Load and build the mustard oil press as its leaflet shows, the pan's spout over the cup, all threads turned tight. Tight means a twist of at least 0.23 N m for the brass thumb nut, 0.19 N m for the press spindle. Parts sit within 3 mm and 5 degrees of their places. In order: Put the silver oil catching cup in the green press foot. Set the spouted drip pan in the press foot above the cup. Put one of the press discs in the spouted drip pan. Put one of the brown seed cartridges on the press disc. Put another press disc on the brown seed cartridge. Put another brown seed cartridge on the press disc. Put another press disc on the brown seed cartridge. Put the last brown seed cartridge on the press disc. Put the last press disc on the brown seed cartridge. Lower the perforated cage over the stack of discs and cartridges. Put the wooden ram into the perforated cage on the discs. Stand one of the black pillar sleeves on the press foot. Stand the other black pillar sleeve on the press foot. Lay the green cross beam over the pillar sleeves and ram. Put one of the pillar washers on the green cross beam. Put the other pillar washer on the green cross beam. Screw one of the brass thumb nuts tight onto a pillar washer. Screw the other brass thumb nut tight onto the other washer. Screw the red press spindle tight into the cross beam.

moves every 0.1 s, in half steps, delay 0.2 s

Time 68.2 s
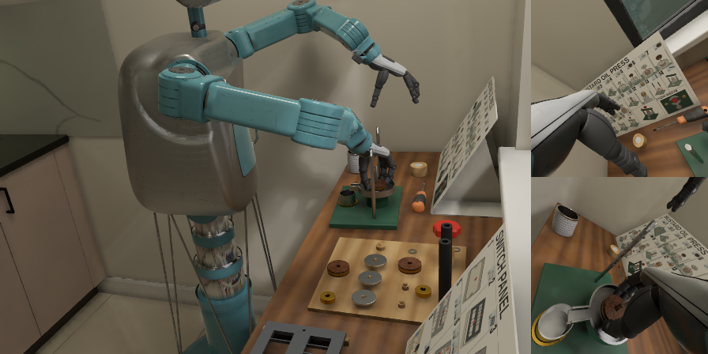C523 R559648574500600500586500551046t515516624i524576626m506577625e517577494 L581604610500600500400500503096t515512623i524395624m506394625e527545678

R500438500t500495500i500507500m500506500e506456494
R500432500t500493500i500507500m500507500e506452494
R500436500t500495500
R502446497
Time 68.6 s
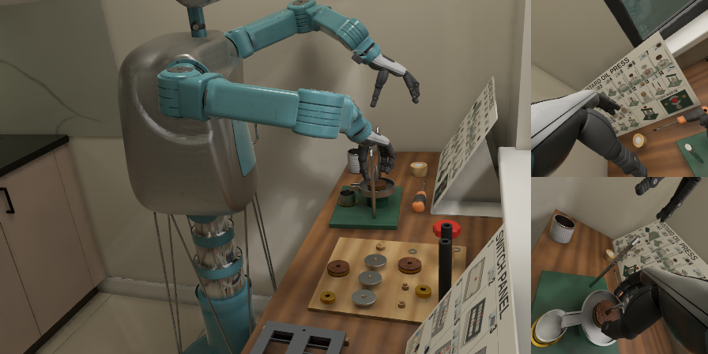C523 R559637574500600500586499551055t515512624i524582626m507582625e518569493 L581604610500600500400500503096t515512623i524395624m506394625e527545678

R518466483
R534486467
R556502447500502500500
R569512432500504500500
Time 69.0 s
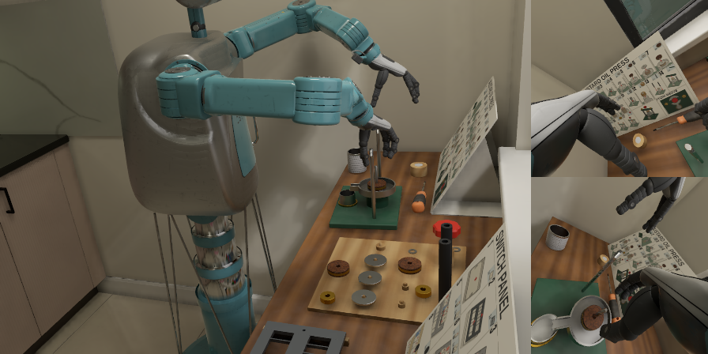C523 R562629570500600500586500551060t515509624i524584626m507585625e517564490 L581604610500600500400500503096t515512623i524395624m506394625e527545678

R575520424500504500500
R572522420500504500500e492502483
R560524413500504500500
R544528405500504500500
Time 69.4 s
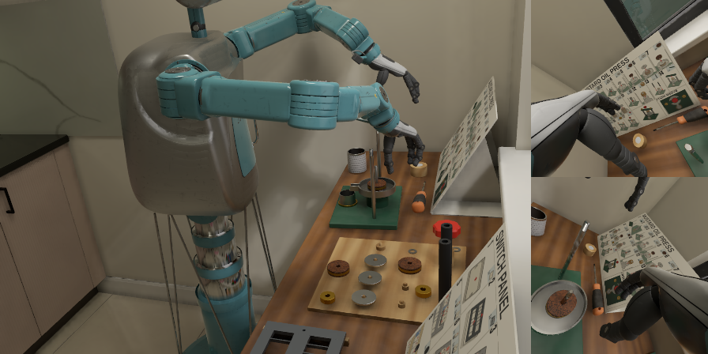C523 R577633555500600500587500549060t515509624i524584626m507585625e515565486 L581604610500600500400500503096t515512623i524395624m506394625e527545678

R511534401500504500500
R483536401498504499500
R455536409498504499500e445506432
R438534418500504500500e438504432
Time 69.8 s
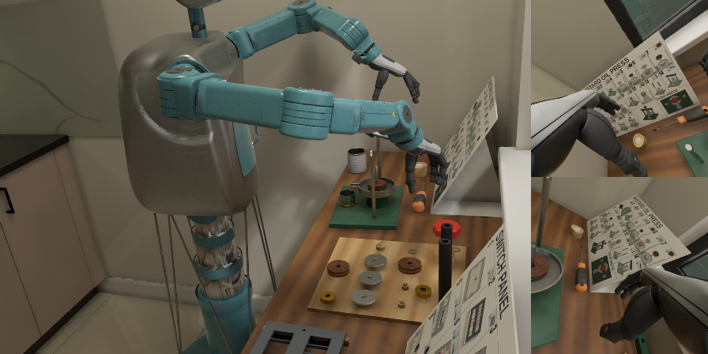C523 R580639535500600500589500546060t515509624i524584626m507585625e509568477 L581604610500600500400500503096t515512623i524395624m506394625e527545678

R424530425500504500500e431506432
R418530431500504500500e426508436
R416532435
R416532435501504503500
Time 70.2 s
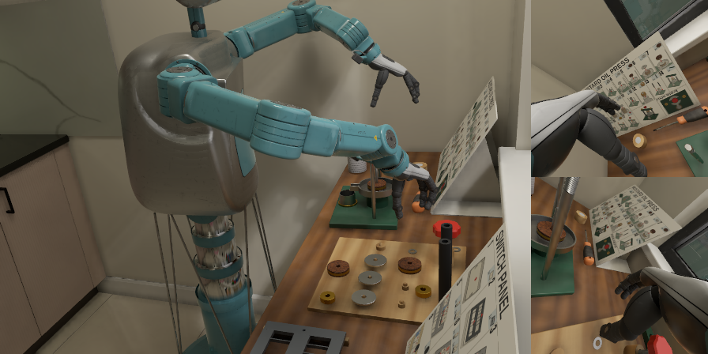C523 R566646519501600500590499544060t515509624i524584626m507585625e495569463 L581604610500600500400500503096t515512623i524395624m506394625e527545678

R419532437
R425530443500502500500
R443528456
R461524472
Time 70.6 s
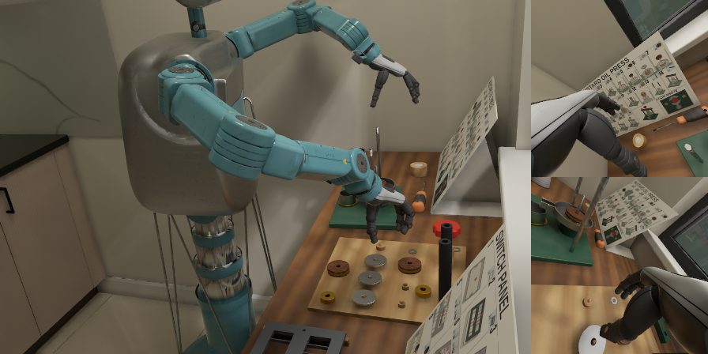C523 R549652506500600500591500542060t515509624i524584626m507585625e478571454 L581604610500600500400500503096t515512623i524395624m506394625e527545678

R481514486
hold
hold
hold
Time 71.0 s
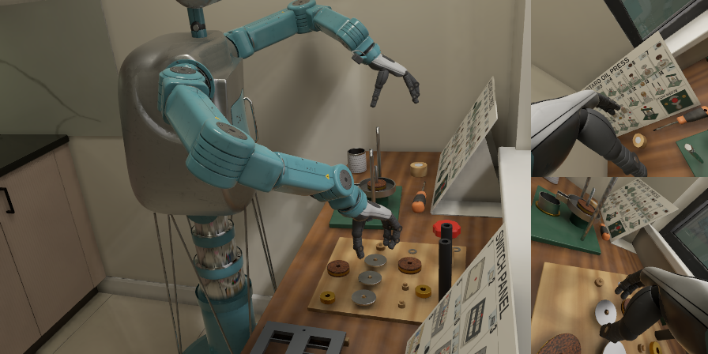C523 R543655502501600500591499542060t515509624i524584626m507585625e473571452 L581604610500600500400500503096t515512623i524395624m506394625e527545678

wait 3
R501518503t500502500m500499500
R501536503t500507500i500498500m500497500
R501538503t500503500m500498500
R500528500t500504500m500498500
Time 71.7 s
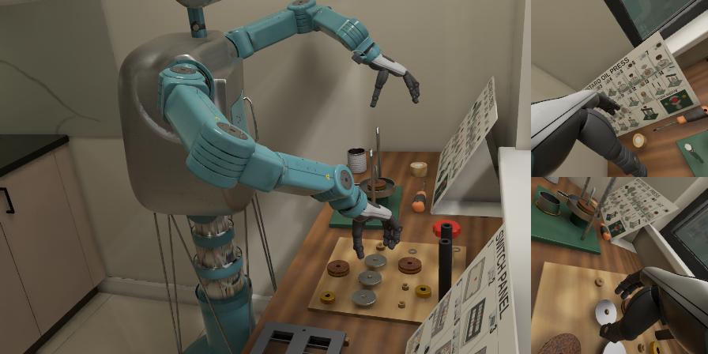C523 R543657503500600500591500542059t515510624i524584626m507584625e474573452 L581604610500600500400500503096t515512623i524395624m506394625e527545678

R500514500t500499500i500499500m500499500
Ri500499500
hold
hold
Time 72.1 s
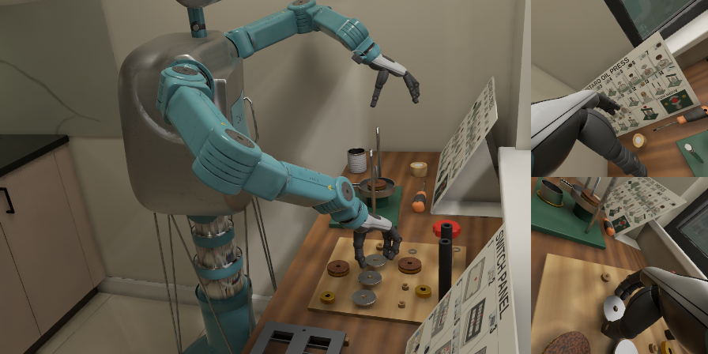C523 R544662503500600500591500542053t515514624i524582626m506582625e475575453 L581604610500600500400500503096t515512623i524395624m506394625e527545678

Rt500505500i500495500m500495500
hold
Ri500495500m500495500
Rt500504500i500494500m500495500
Rt500499500i500494500m500499500
Rt500501500i500499500
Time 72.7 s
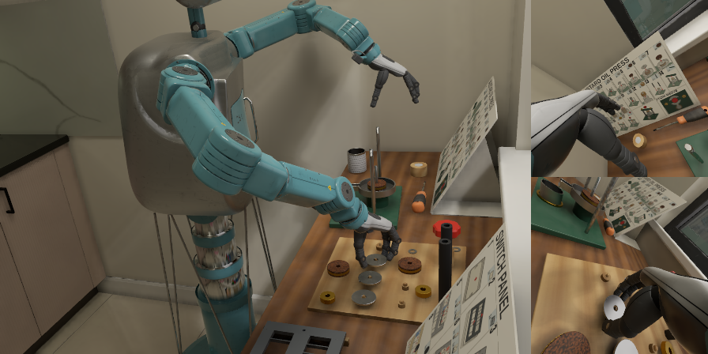C523 R544662503500600500591500542046t515516625i524576626m506577626e475575453 L581604610500600500400500503096t515512623i524395624m506394625e527545678

Rt500507499i499498499m500498499
R500498500t501513498i499497499m500495498
R500490500t501513498i499495499
R500478500t501513498i499494499m500493499
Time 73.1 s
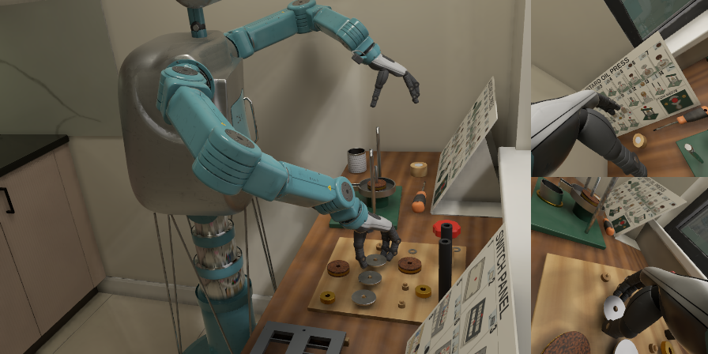C523 R544662503500600500591500542044t515517624i524575625m506576625e475575453 L581604610500600500400500503096t515512623i524395624m506394625e527545678

R502468504
R507464511500502500500
R521464531i500494499e524486507
R534462551
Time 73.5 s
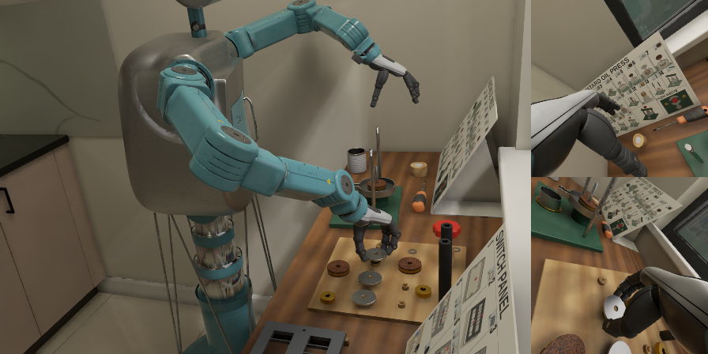C523 R544657504500600500591500542043t515518624i524575625m506576626e474572452 L581604610500600500400500503096t515512623i524395624m506394625e527545678

R546460570500502500500
R552460581
R556460585500504500500
R555462587e577496551
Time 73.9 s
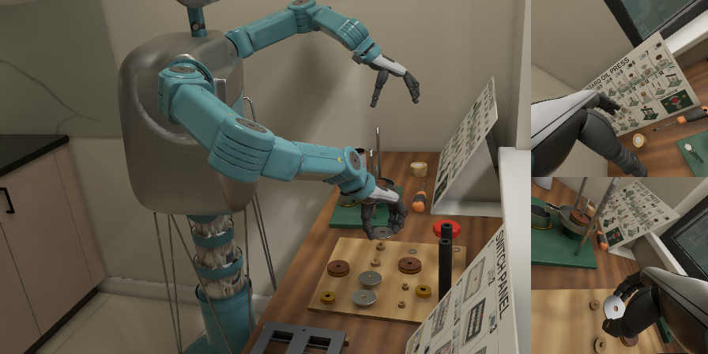C523 R553649517500600500592500540043t515518624i524575625m507576626e485572457 L581604610500600500400500503096t515512623i524395624m506394625e527545678

R555462587500504500500e574492555
R555462587e571492560
R555462587500502500500e567492567
R555460587500502500500e562490571
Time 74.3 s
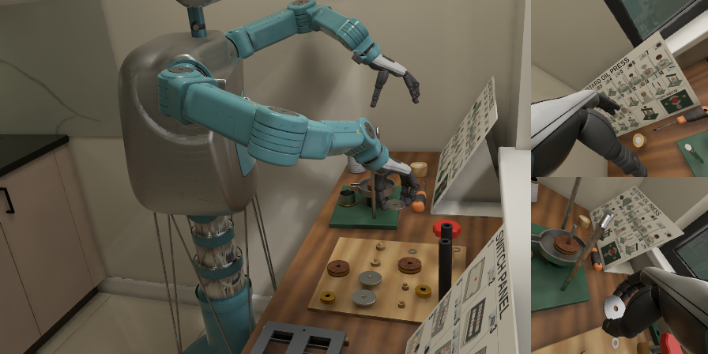C523 R563642533500600500592500538043t515518624i524575625m507576626e497571466 L581604610500600500400500503096t515512623i524395624m506394625e527545678

R549460588501504498500e558488575
R543462591501504498500e552488576
R527462594499504497500e544488574
R508462591498504499500e536488568
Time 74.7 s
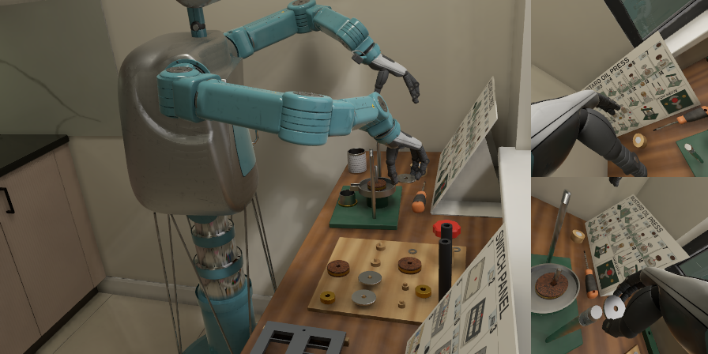C523 R575633553500600500593500536043t515518624i524575625m507576626e513568484 L581604610500600500400500503096t515512623i524395624m506394625e527545678

R473472575e521490546
R441482558501502498500e510494522
R421498541501502498500e503504507
R420512531500504500500e501512505
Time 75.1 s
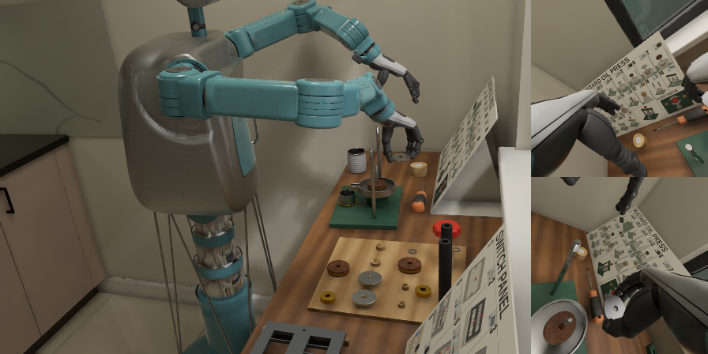C523 R571627569500600500594500534043t515518624i524575625m507576626e519566494 L581604610500600500400500503096t515512623i524395624m506394625e527545678

R441526520e500520504
R468530511e500518504
R486522503
R497508501
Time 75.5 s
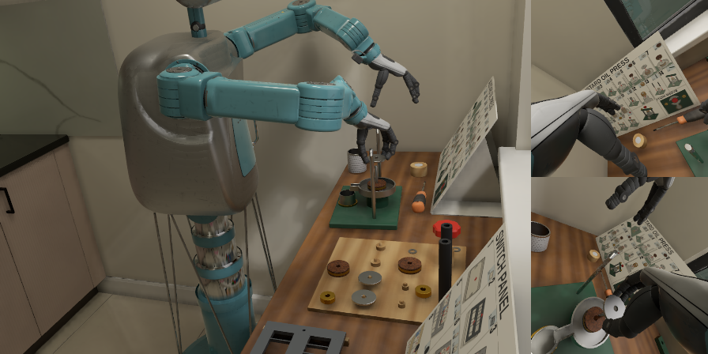C523 R559630574501600500595500532043t515518624i524575625m507576626e519569495 L581604610500600500400500503096t515512623i524395624m506394625e527545678

hold
hold
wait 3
R502504501
R504510500
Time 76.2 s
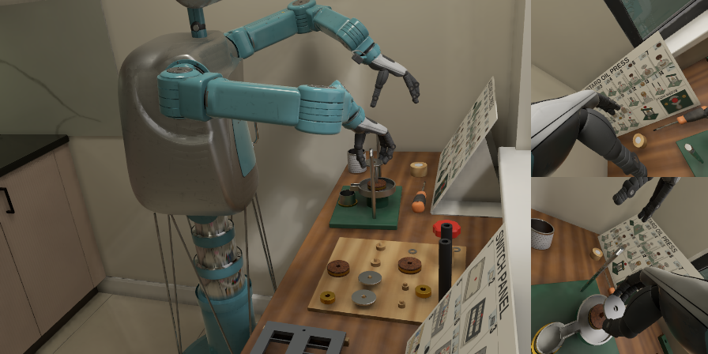C523 R558632574500600500595500532043t515518624i524575625m507576626e519570495 L581604610500600500400500503096t515512623i524395624m506394625e527545678

R505510499
R505508499
R503508499
R503512499
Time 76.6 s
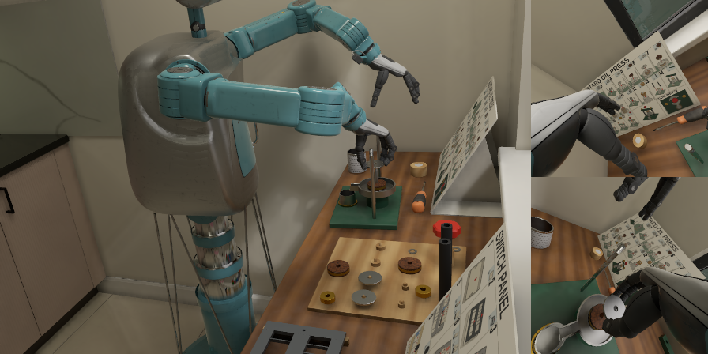C523 R559634574500600500595500532043t515518624i524575625m507576626e519571496 L581604610500600500400500503096t515512623i524395624m506394625e527545678

R500518500
R499524502
R497536501
R498546499
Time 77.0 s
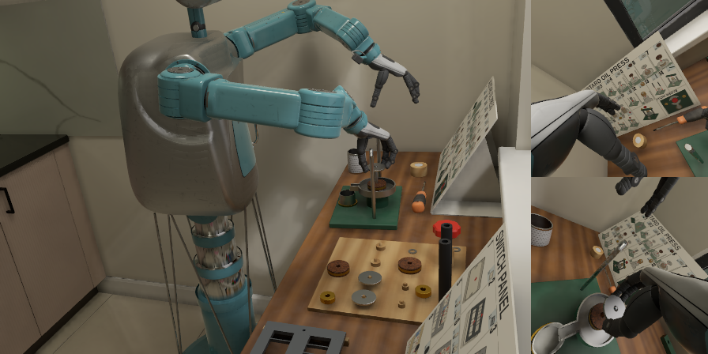C523 R559636574500600500595500532043t515518624i524575625m507576626e519573496 L581604610500600500400500503096t515512623i524395624m506394625e527545678

R500542500
R500532500
R500516500
hold
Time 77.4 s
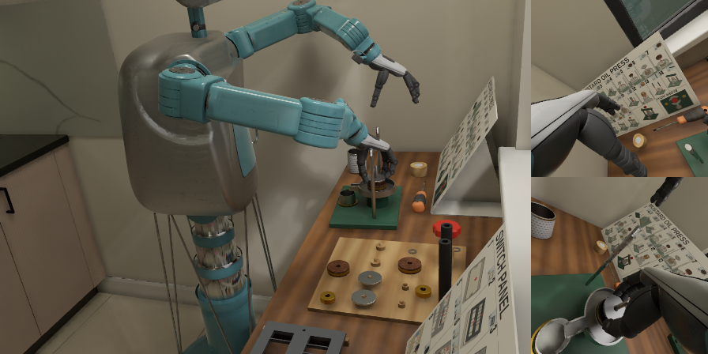C523 R559644574500600500595500532043t515518624i524575625m507576626e518578497 L581604610500600500400500503096t515512623i524395624m506394625e527545678

hold
Rt500509499i499496500m500495499
Rt500503500i500499500m500498500
Rt500499500i500501500m500501500
